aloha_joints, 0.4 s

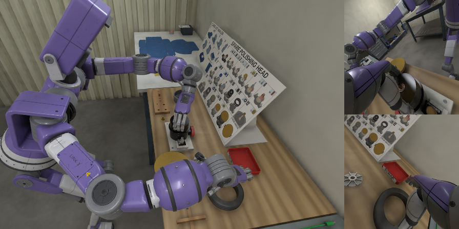R joints 105 56 -66 68 87 -61 -12, 647 -367 54, -1 3 -100, 94 34 0, 96, tips 15 -35 108, 21 128 108, 4 129 110, -12 129 106. L joints 118 12 -77 62 117 -85 -68, 533 -56 102, -1 -1 -100, 48 88 -1, 84, tips 16 3 124, 21 -96 125, 4 -95 125, -12 -96 122. Torso joints 364. Base. Camera 369 -699 703, 15 75 -65, 98 -17 3
[2.054, 0.202, -1.348, 1.074, 2.035, -1.485, -1.193, 0.88, 0.016, 0.003, 0.124, 0.021, -0.096, 0.125, 0.004, -0.095, 0.125, -0.012, -0.096, 0.122, 1.831, 0.983, -1.149, 1.182, 1.517, -1.056, -0.214, 1.00, 0.015, -0.035, 0.108, 0.021, 0.128, 0.108, 0.004, 0.129, 0.110, -0.012, 0.129, 0.106, 0.364, 0.000, 0.000, 0.000]

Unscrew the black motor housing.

[2.058, 0.193, -1.352, 1.064, 2.031, -1.494, -1.201, 0.69, 0.016, -0.019, 0.125, 0.021, -0.084, 0.127, 0.005, -0.090, 0.125, -0.012, -0.093, 0.122, 1.831, 0.983, -1.149, 1.181, 1.519, -1.056, -0.215, 1.00, 0.015, -0.035, 0.107, 0.021, 0.128, 0.108, 0.004, 0.128, 0.110, -0.012, 0.129, 0.107, 0.364, 0.000, 0.000, 0.000]
